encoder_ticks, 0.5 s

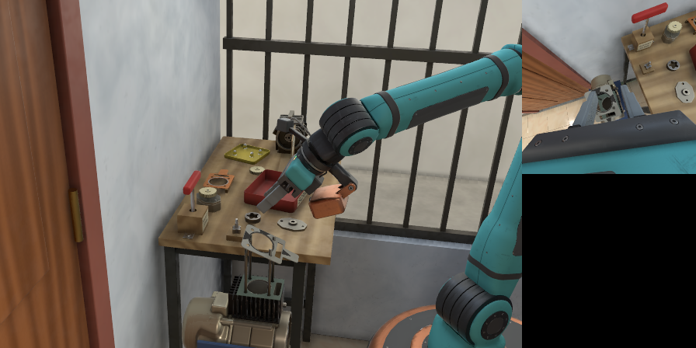R joints -24 -18 119 -32 50 -126, 570 126 185, 62 -17 -76, -27 -96 0, 42. Base. Camera 590 1138 712, 0 -91 -42, -100 -1 3
1776,1841,3407,1683,2620,613,42,0,0,2048

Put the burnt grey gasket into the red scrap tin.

1775,1868,3393,1863,2695,450,96,0,0,2048
